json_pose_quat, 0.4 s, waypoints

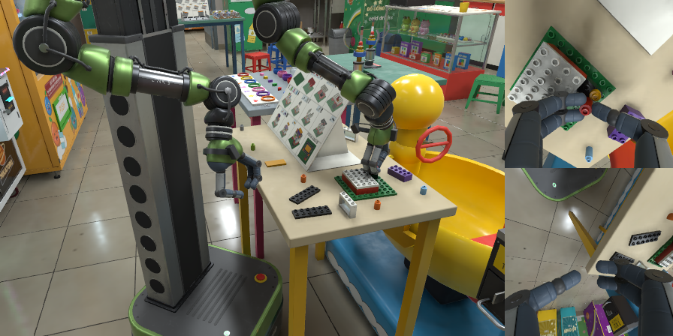R 259 -153 84, 40 15 -90, 28 92 28, 19, tips 0 -19 130, 12 17 131, -12 17 131. L 507 171 32, -1 -5 -100, 27 96 -5, 6, tips 0 11 129, 12 -12 130, -12 -12 130. Base. Camera 605 -820 542, -39 80 -46, 90 43 -3
{"right": {"position": [0.259, -0.153, 0.084], "rotation": [0.190, 0.168, 0.961, 0.110], "gripper": 0.019, "thumb": [0.000, -0.019, 0.130], "index": [0.012, 0.017, 0.131], "middle": [-0.012, 0.017, 0.131]}, "left": {"position": [0.507, 0.171, 0.032], "rotation": [0.002, -0.138, -0.990, 0.027], "gripper": 0.006, "thumb": [0.000, 0.011, 0.129], "index": [0.012, -0.012, 0.130], "middle": [-0.012, -0.012, 0.130]}, "base": [0.000, 0.000, 0.000]}

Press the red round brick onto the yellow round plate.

{"right": {"position": [0.261, -0.152, 0.084], "rotation": [0.189, 0.168, 0.961, 0.110], "thumb": [0.000, -0.019, 0.129]}, "left": {"position": [0.507, 0.171, 0.043], "rotation": [0.003, -0.137, -0.990, 0.029], "gripper": 0.011, "thumb": [0.000, 0.014, 0.129], "index": [0.012, -0.015, 0.131], "middle": [-0.012, -0.015, 0.130]}}
